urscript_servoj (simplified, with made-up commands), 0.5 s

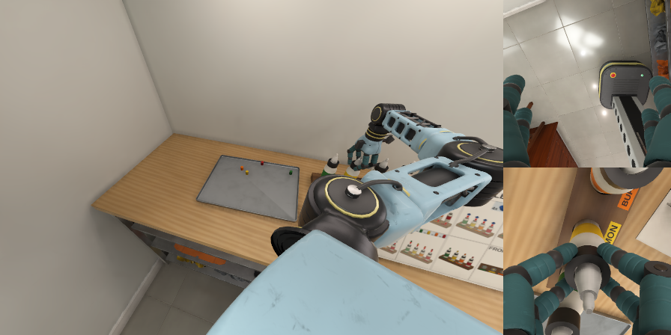R joints 89 132 -97 73 93 -83 165, 37 -732 154, 0 0 -100, -72 69 0, 17, tips 19 -16 130, 19 17 130, -19 19 130, -19 -19 131. L joints 105 70 -95 103 -83 98 -57, 454 343 265, 0 0 -100, 0 -100 0, 112, tips 19 66 131, 19 -66 131, -19 -66 131, -19 66 131. Torso joints 784. Base. Head -54 44. Camera 99 -66 628, 42 -58 -70, -81 -58 0
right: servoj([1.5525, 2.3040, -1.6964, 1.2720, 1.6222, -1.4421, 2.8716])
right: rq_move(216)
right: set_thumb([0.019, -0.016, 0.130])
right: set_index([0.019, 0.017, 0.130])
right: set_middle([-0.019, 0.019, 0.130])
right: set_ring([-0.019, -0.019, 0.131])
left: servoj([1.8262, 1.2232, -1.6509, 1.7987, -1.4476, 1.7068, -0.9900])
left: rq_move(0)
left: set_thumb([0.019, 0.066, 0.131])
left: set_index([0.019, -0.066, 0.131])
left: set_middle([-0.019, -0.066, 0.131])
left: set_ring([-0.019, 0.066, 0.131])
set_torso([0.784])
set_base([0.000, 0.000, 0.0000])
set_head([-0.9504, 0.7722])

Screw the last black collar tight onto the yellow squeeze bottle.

right: servoj([1.5466, 2.3067, -1.6866, 1.2772, 1.6229, -1.4507, 2.8583])
right: rq_move(195)
right: set_thumb([0.020, -0.022, 0.130])
right: set_index([0.019, 0.023, 0.131])
right: set_middle([-0.019, 0.025, 0.131])
right: set_ring([-0.019, -0.024, 0.131])
set_base([0.000, 0.000, 0.0001])
set_head([-0.9476, 0.7724])
